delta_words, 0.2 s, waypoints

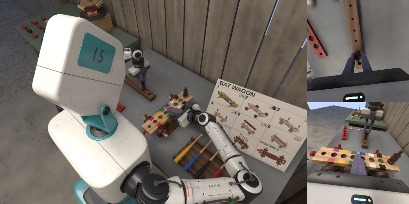R 14 866 670, -60 49 63, 72 0 69, 0. L -147 911 917, 0 100 0, 72 0 70, 23. Base. Camera 987, -7 76 64, 100 9 0

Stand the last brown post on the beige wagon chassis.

R right 1 down 8 tipnear 1 tipright 1 open 1 L up 22 tipright 1 close 23 B500500500
